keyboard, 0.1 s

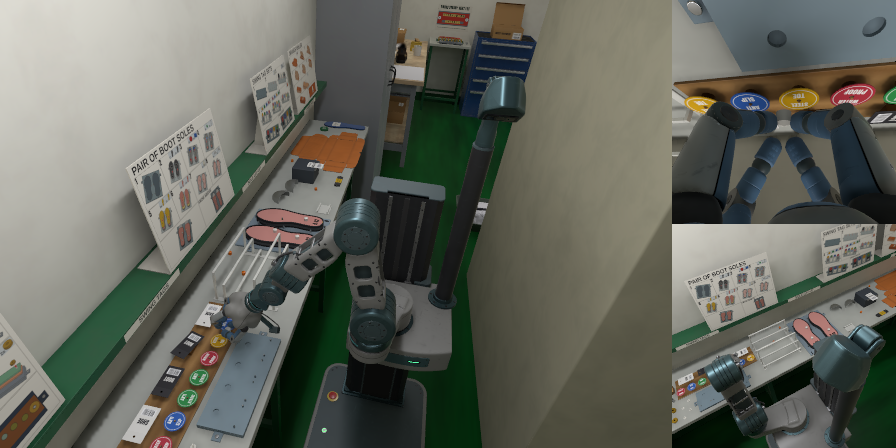R -269 929 826, -60 78 20, -75 -45 -49, 19, tips 0 -22 157, 22 0 157, 0 16 155, -17 0 155. Base. Camera 1855, 3 56 83, 100 -5 0

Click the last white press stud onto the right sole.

> d10 f1 s11 q2 x3
